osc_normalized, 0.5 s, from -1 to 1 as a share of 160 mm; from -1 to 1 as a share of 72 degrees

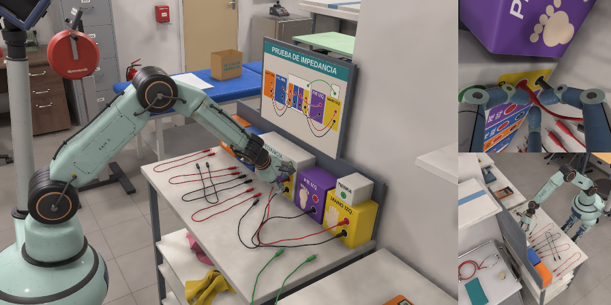R 685 -29 943, 65 14 -75, -76 9 -64, 16, tips 0 -16 133, 14 8 132, -14 8 132. Camera -59 -963 1677, 44 77 -47, 87 -49 1

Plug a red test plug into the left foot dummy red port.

[-0.214, -0.024, 0.151, 0.000, 0.000, 0.007, 0.77, 0.000, 0.000, 0.000, 0.000, 0.000, 0.000, 0.000, 0.000, 0.000]
